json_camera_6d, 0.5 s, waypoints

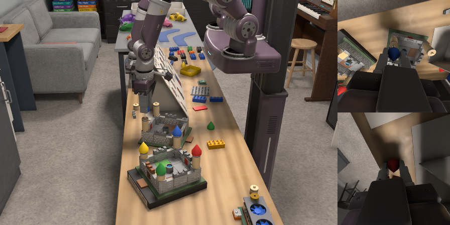R -174 -144 1821, 0 88 48, 100 2 -3, 30. L -87 -19 1302, 0 88 48, 30 -46 84, 30. Base. Camera 770, 0 -88 -48
{"right": {"position": [-0.174, -0.144, 1.821], "rotation": [0.032, -0.480, 0.876, 0.999, 0.018, -0.027], "gripper": 0.030}, "left": {"position": [-0.087, -0.019, 1.302], "rotation": [-0.955, -0.141, 0.262, 0.298, -0.457, 0.838], "gripper": 0.030}, "base": [0.000, 0.000, 0.000]}

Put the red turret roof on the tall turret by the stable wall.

{"right": {"position": [-0.174, -0.144, 1.821], "rotation": [0.032, -0.481, 0.876, 0.999, 0.018, -0.027], "gripper": 0.000}, "left": {"position": [-0.087, -0.016, 1.304], "rotation": [-0.954, -0.146, 0.261, 0.299, -0.456, 0.838], "gripper": 0.000}, "base": [0.000, 0.000, 0.000]}
